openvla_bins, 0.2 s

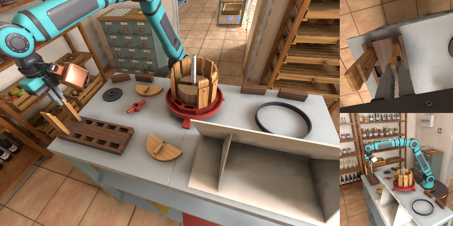R -402 -46 600, 10 66 74, 32 -73 61, 8. Camera 508, -10 -67 -74

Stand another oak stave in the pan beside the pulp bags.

127 119 117 128 128 128 0
